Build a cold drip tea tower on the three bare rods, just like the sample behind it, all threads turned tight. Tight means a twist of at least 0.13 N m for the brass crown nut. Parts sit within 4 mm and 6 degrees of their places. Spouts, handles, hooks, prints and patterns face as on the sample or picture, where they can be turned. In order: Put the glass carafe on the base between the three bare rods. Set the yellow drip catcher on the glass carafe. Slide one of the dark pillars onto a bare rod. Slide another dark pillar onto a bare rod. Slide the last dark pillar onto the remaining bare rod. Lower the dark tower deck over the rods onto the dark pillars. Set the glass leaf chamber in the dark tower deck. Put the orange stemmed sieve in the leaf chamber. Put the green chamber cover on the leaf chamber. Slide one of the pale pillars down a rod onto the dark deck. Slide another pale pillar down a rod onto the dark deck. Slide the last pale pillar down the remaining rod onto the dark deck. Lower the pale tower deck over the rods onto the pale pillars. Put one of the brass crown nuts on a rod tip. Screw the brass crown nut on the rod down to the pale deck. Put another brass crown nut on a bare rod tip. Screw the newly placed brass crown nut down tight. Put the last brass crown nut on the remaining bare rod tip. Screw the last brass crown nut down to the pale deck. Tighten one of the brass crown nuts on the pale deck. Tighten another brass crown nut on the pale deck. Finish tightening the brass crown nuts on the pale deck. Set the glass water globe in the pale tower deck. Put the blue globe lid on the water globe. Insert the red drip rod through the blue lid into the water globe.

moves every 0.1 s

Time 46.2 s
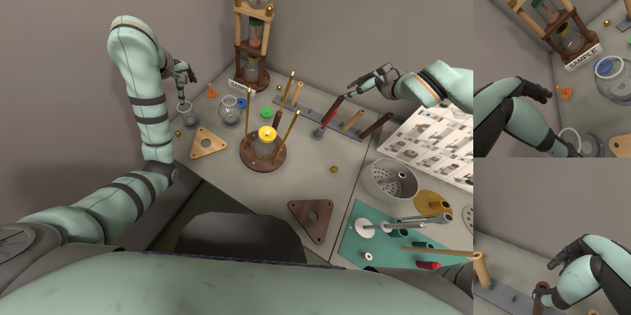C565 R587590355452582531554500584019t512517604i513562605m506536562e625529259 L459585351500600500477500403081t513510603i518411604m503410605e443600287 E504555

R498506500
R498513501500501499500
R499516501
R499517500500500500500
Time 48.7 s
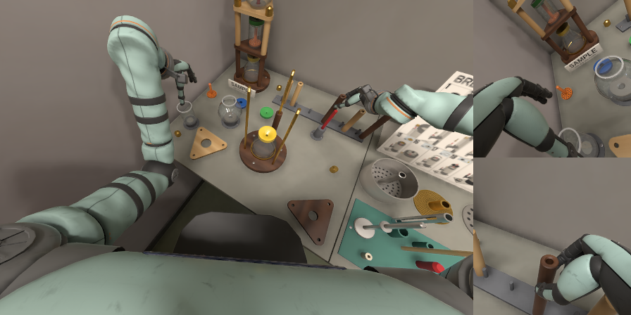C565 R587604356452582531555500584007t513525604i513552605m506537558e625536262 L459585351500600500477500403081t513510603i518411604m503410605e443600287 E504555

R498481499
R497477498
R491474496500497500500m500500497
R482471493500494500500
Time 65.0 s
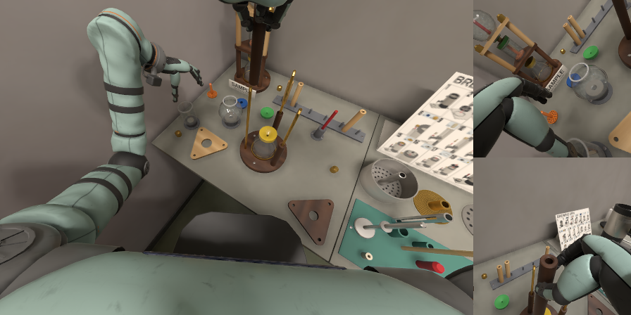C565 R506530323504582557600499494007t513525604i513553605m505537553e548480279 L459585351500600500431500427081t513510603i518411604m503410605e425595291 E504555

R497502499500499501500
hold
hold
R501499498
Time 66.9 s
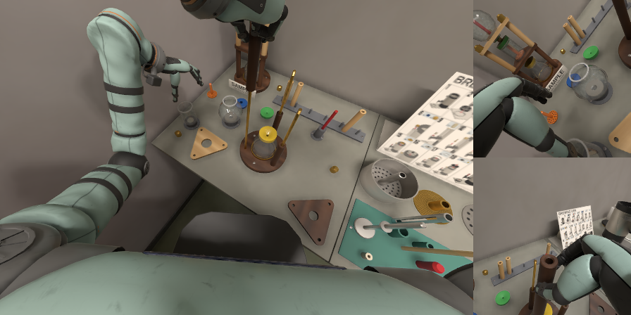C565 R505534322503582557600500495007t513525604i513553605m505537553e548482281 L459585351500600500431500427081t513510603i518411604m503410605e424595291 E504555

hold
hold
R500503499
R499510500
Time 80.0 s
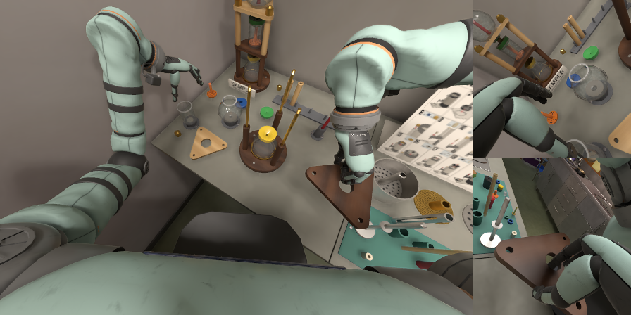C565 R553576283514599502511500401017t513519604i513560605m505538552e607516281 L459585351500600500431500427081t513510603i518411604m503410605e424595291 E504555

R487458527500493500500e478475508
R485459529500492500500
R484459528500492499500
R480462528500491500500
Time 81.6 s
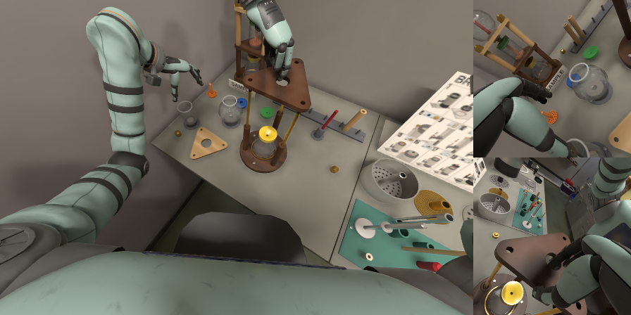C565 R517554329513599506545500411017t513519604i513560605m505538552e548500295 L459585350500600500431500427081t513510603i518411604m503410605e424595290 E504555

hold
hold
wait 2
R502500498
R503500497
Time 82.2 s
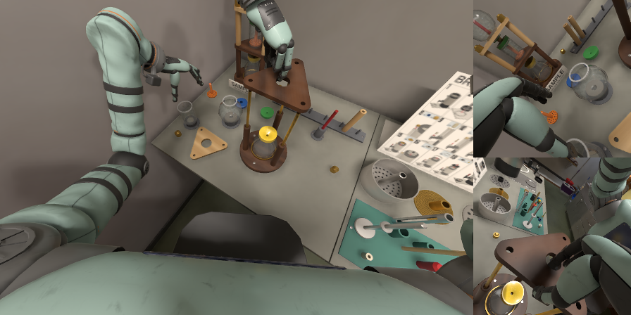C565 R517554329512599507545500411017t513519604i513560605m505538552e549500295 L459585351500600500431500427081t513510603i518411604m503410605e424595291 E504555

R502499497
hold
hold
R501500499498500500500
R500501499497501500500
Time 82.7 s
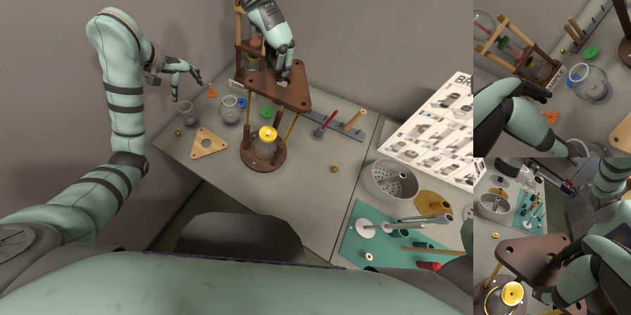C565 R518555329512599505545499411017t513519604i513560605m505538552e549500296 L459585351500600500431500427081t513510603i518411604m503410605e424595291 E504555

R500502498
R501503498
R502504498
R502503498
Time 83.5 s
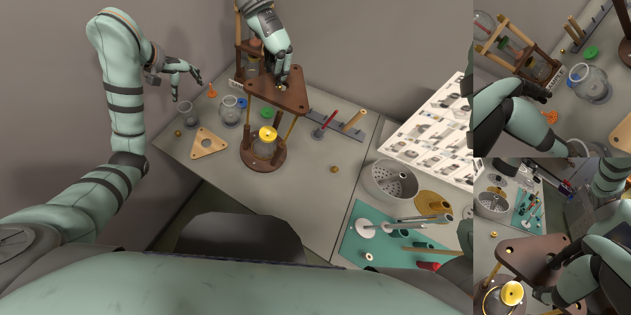C565 R517557329513599504544498410017t513519604i513560605m505538552e549502297 L459585351500600500431500427081t513510603i518411604m503410605e424595291 E504555

R501513498
R501522498
R501530498
R501536498
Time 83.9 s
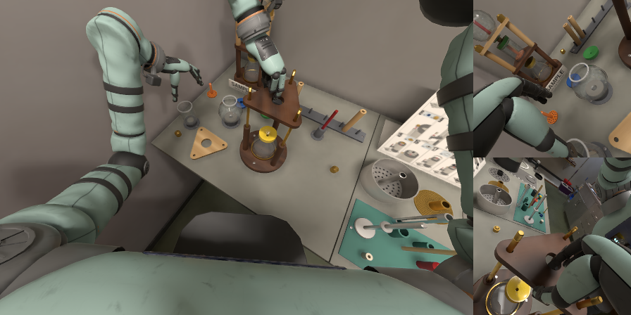C565 R517569329513599504544498410017t513519604i513560605m505538552e551508300 L459585351500600500431500427081t513510603i518411604m503410605e424595291 E504555

R501538498
R500538498
R500536498
R501528498
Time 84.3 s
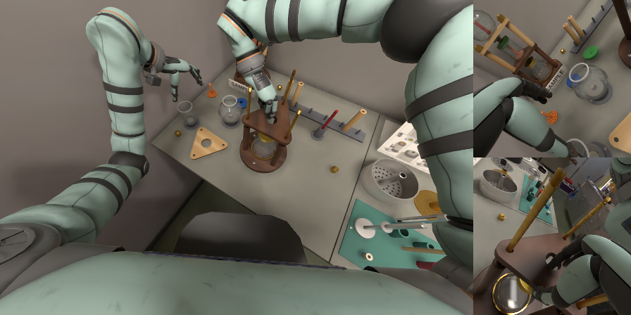C565 R517586329513599504544498410017t513519604i513560605m505538552e552520304 L459585350500600500431500427081t513510603i518411604m503410605e424595290 E504555

R501518498
R501511498
R501506499
R501502499
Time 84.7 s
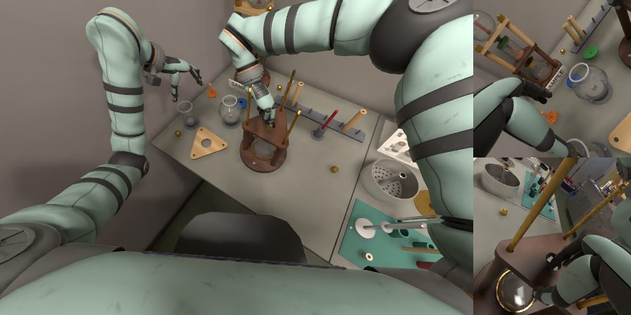C565 R517591329513599504544498410017t513519604i513560605m505538552e552525305 L459585350500600500431500427081t513510603i518411604m503410605e424595290 E504555

hold
hold
Rt501515497i501484496 L497503501500498500500t500498501i500502501m500503500
Rt500505499i500495499 L492509504500496500500t500492501i500508501m500508500
Rt500499500i500501500 L488516506500494500500t500496501i500504501m500501500
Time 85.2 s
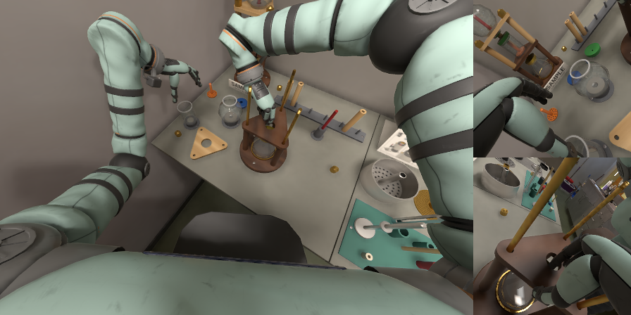C565 R517591329512599504544498410018t513519604i513560605m505538552e552525305 L457588352500600500434500425081t513508604i518414605m503413605e425597289 E504555

Rt500499500i501501500 L484521507501491500500t500480503i500513502m500508500
Rt500498500i500502500 L482521508501491500500t500496500i500503500m500504500
R500498498t500498500i500502500 L482518508500492500500i500503500
R501491498t500494500i500505500m500500502 L488515505500495501500t500497500i500501500m500502500
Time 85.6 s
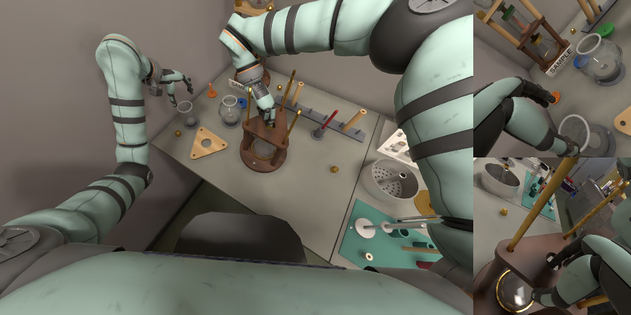C565 R517592329513599504544498410021t513517604i513562606m505538552e552525305 L450596355501600500443500418063t513497606i518422606m504419605e425601284 E504555

R502484498500499501500t500493500i500506500m500499505 L495511501t501477499i499515500m500509500
R509479495500494501500t500495500 L500504499t500498500i500501500m500502500
R516477492499490501500m500500505 Lt500487499i500508500m500506500
R522477490499486501500m500500505 Lt499515499i501491499m500496500
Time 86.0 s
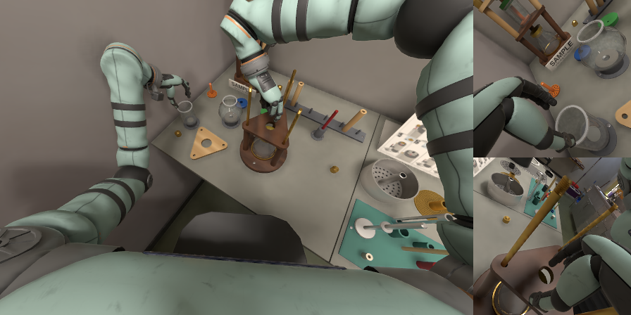C565 R520585328511599504550498413029t513511604i513568606m505537557e556517303 L448601356500600500445500416049t513488606i517428606m504424605e425603283 E504555

R526479488499483501500 L501498499
R526481488498482501500m500499503 Li500492499
R525483489498482500500
R525485489499481500500m500500501
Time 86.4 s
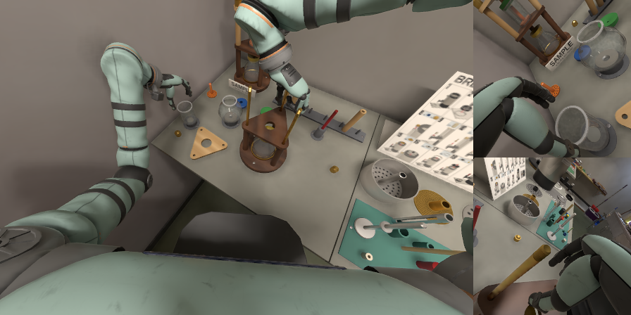C565 R532575323508600505573498432029t513510604i513568606m505536562e566506299 L448601356500600500445500416066t512500605i518421606m504421605e425603283 E504555

R524488490499481501500
R522490491498482501500
R521492492498482500500
R520495494499482500500e517492490
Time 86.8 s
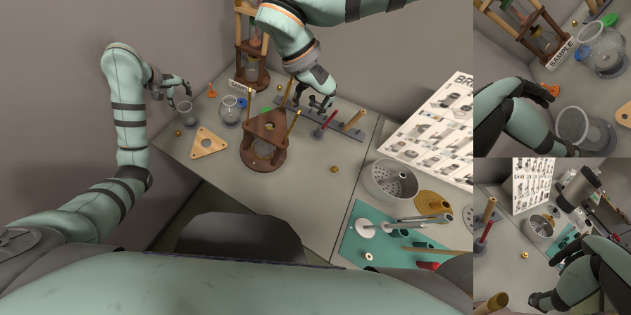C565 R541571320505600505590498456029t513510604i513568606m505537562e574499293 L448601356500600500445500416067t512501605i518421605m504421605e425603283 E504555

R519497495499482501500e518496491
R518499496499482501500
R517501497499482500500
R517502498499482500500
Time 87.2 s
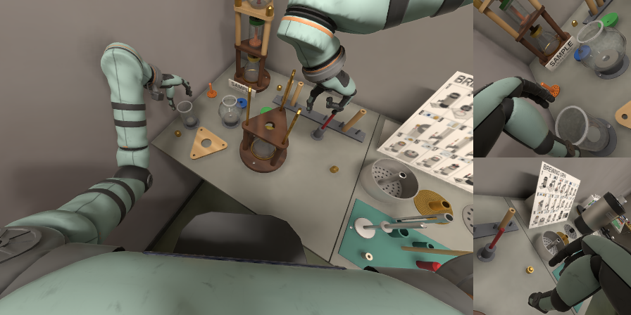C565 R549571318502600505598498483029t513510604i513568605m505537562e582497288 L448601356500600500445500416067t512501605i518421605m504421605e425603283 E504555

R517501498499482501500
R519499497499482501500
R521497497500482501500
R523495496499482500500
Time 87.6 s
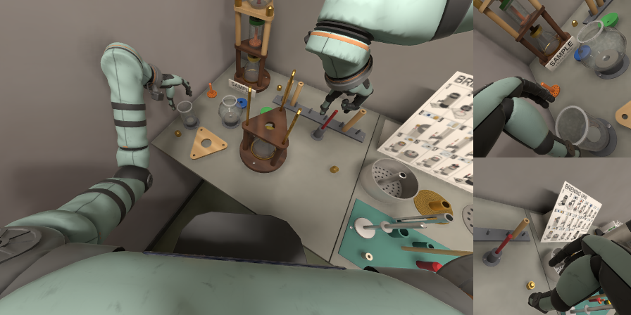C565 R558572318500600504599500511029t513510604i513568605m505537562e592495281 L448601356500600500445500416067t512501605i518421605m504421605e425603283 E504555

R525493495499482500500
R526492494499482500500 L500499499
R528491493499482500500
R529492493499482499500
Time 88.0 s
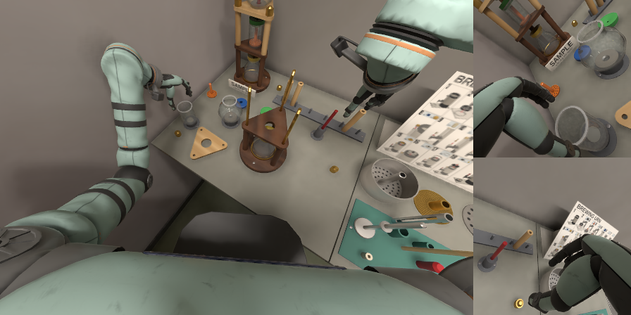C565 R569569316498600502592501539029t513510604i513568605m505537562e605495268 L448601356500600500445500416067t512501605i518421605m504421605e425603283 E504555

R529495493499482499500
R524498494499485499500
R518500495499489499500
R510500497499494499500
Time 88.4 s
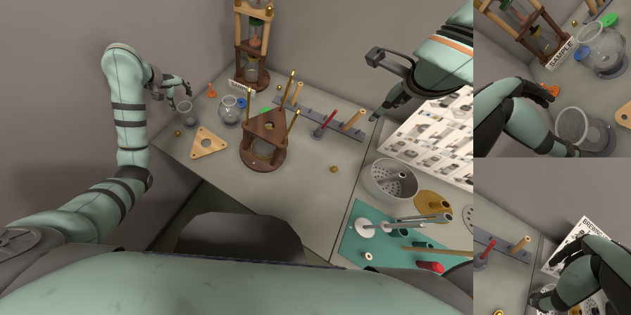C565 R579568314499600500582501557029t513510604i513568605m505537562e616500254 L448601357500600500445500416067t512501605i518421605m504421605e424603283 E504555

hold
R499498499
hold
hold
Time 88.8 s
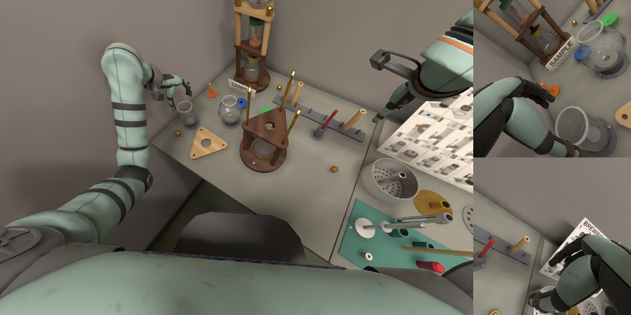C565 R581568313500600499580501560029t513510604i513568605m505537562e617500253 L448601357500600500445500416067t512501605i518421605m504421605e425603283 E504555

hold
R499498499
R499497499
hold
R499498499
hold
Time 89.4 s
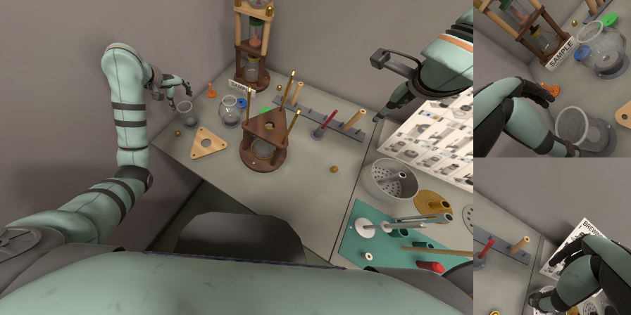C565 R581568313500600499580500560029t513510604i513568605m505537562e617500253 L448601357500600500445500416067t512501605i518421605m504421605e425603283 E504555

hold
L500505499500499500500
L501512499
L501516499e506507491
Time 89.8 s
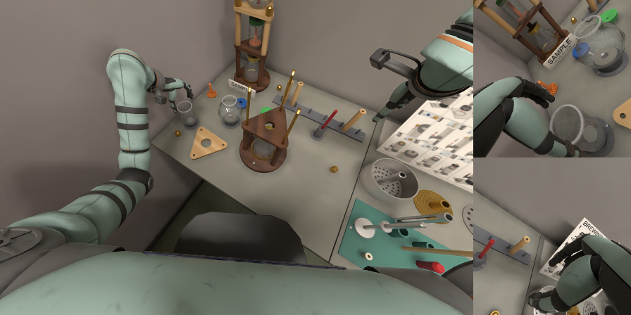C565 R581568313500600499580500560029t513510604i513568605m505537562e617500254 L448605357500600500446500416067t512501605i518421605m504421605e425604282 E504555

L500516499e505507491
L499513498e502506493
L499509499
L500504499
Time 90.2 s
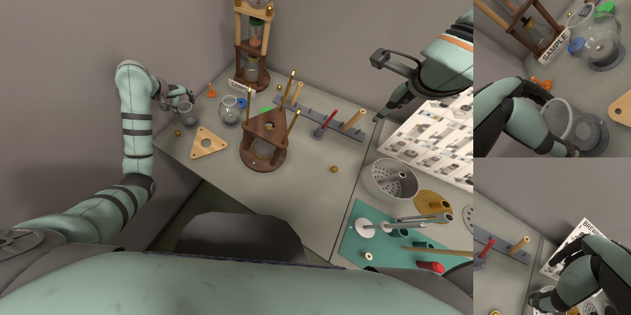C565 R581568313500600499580500560029t513510604i513568605m505537562e617500254 L448610357500600500446500416067t512501605i518421605m504421605e426606278 E504555

hold
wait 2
Lt500496500i500504500m500505500
L499498500
Li500504500m500505500
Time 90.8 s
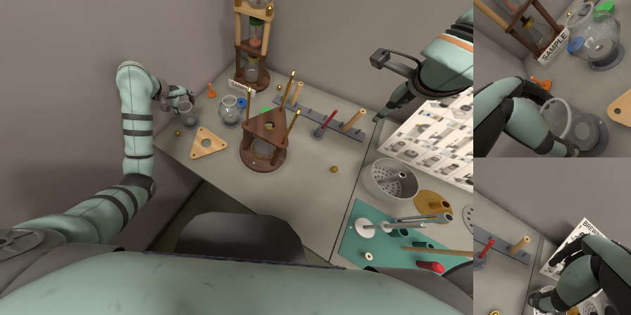C565 R581568313500600499580500560029t513510604i513568605m505537562e617500254 L448611357500600500446500416062t513498605i518423605m504424605e426607278 E504555

L499499499t500497500i500505500m500505500
Lt500497500m500505500
Lt500497500i500505500m500505500
Lt500497500i500505500m500505500
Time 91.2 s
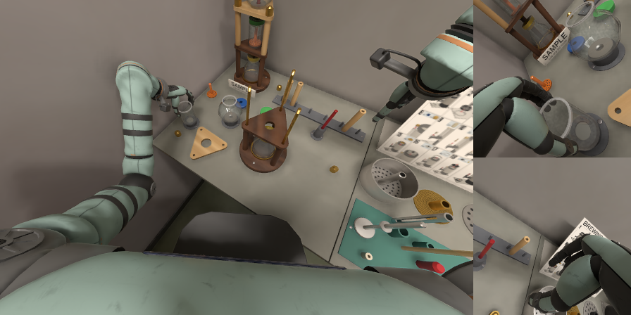C565 R581568313500600499580500560029t513510604i513568605m505537562e617500254 L448611357500600500446500416054t513495605i518428605m504429605e426607278 E504555

Lt500497500i500505500m500501500
Lt500498500i500501500m500501500
Lt500492500i500504500m500503499
Lt501485499i500508499m500505499
Lt501483499i500510499m500506499
L499494499t501483498i500511499m500507499
L499487499m500508499
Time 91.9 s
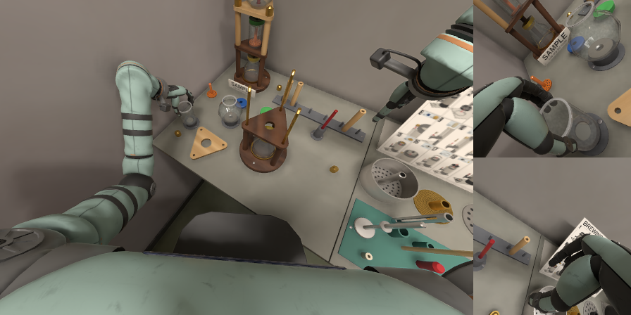C565 R581568313500600499580500560029t513510604i513568605m505537562e617500253 L448610357500600500446500416050t513493605i518431605m503431605e426606278 E504555

L501480499i499511499
L503476498
L509473496500502500500
L518471493500504500500
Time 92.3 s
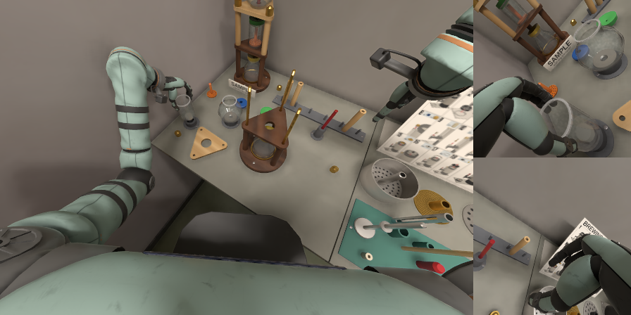C565 R581568313500600499580500560029t513510604i513568605m505537562e617500253 L450601356500600500445500417050t513493604i517431605m503431605e426603283 E504555

L528469491500505500500e512490514
L537468490500506500500e517488516
L542468490500507499500e517485518
L543469491500508499500e514483520
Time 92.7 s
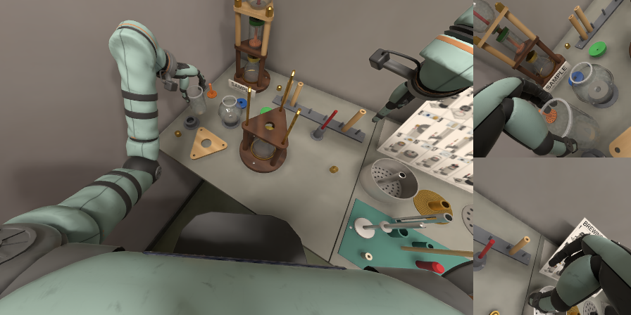C565 R581568313500600499580500560029t513510604i513568605m505537562e617500254 L463590353500600500439500421050t513494604i517431605m503431605e432598290 E504555

L543470492500509500500e505478522
L543472493500510500500e507476521
L543471492500510499500e516476519
L543470489500510499500e519476518
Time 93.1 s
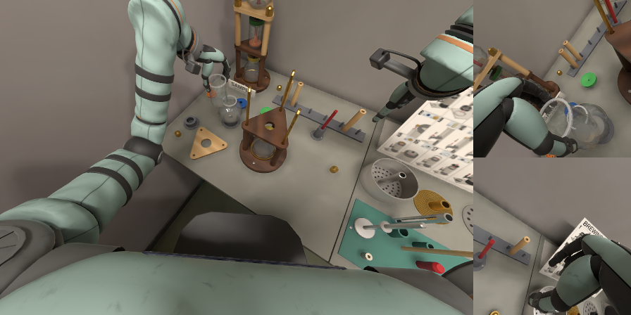C565 R581568313500600499580500560029t513510604i513568605m505537562e617500253 L485576349499600500427500432050t513494604i517431605m503431605e437588299 E504555

L541469485500509499500e510471519
L538467482500508499500
L534466478500508499500t500482499
L531466474500508499500
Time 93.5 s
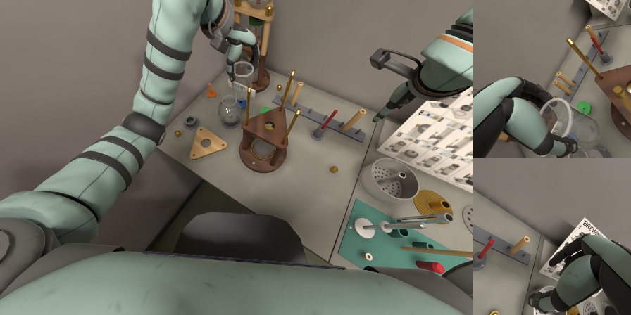C565 R581568313500600499580501560029t513510604i513568606m505537562e617500253 L502563342499600500419500442050t513493605i517431605m503431605e442574307 E504555

L530469470500507499500
L530473467500507499500e518478506
L527485467500507499500e515487503
L522503471499505499500e506498500
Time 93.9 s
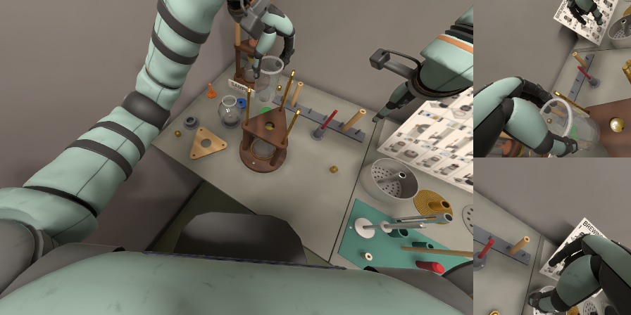C565 R581568313500600499580501560029t513510604i513568605m505537562e616500253 L516553329500600501413500451050t513493605i517431605m503431605e448564310 E504555

L514519479499504499500e499511497
L506529488e494520493
L502530494500501500500e495524491
L500522497
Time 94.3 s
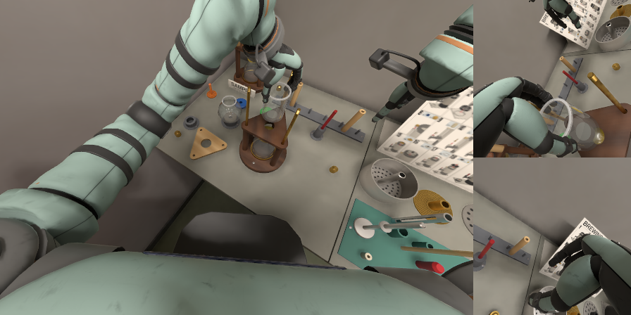C565 R581568313500600499580501560029t513510604i513568606m505537562e616500254 L521565323500600500411500454050t513493605i517431605m503431605e447571308 E504555

L499512498
L499503498
hold
hold
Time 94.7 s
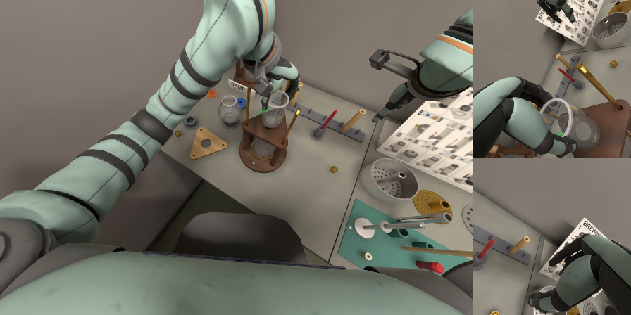C565 R581568313500600499580501560029t513510604i513568605m505537562e616500254 L521569322500600500411500455050t513493605i517431605m503431605e446574307 E504555

hold
Lt499483498
hold
hold
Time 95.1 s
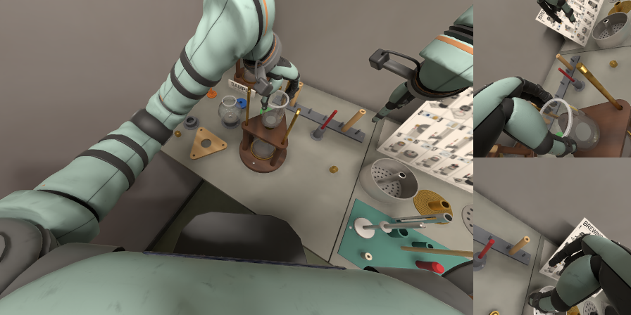C565 R581568313500600499580501560029t513510604i513568605m505537562e616500254 L521569322500600500411500455050t512493605i517431605m503431605e446574306 E504555

L498497499
hold
hold
L499498499
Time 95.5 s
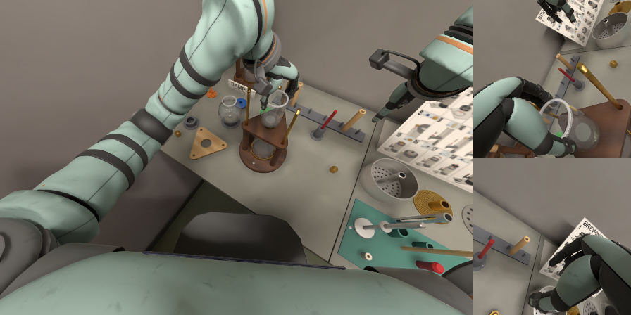C565 R581568313500600499580501560029t513510604i513568605m505537562e616500254 L521569322500600500411500455050t511494605i517431605m503431605e446574307 E504555

Lt502482498
L500501498
L500504497
L500505497
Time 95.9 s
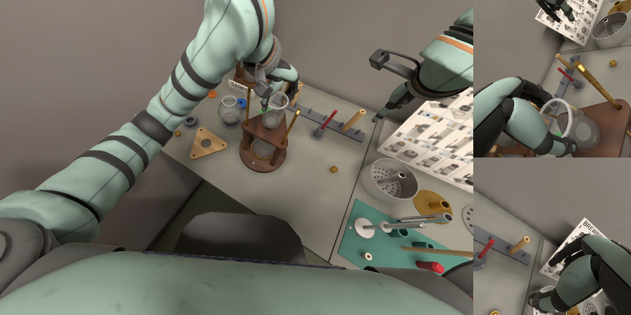C565 R581568313500600499580501560029t513510604i513568605m505537562e616500254 L521570322500600500411500455050t512493605i517431605m503431605e446575306 E504555

L499505498e497503499
L499505499e494501501
L499505499e494501501
L499505500e496503499
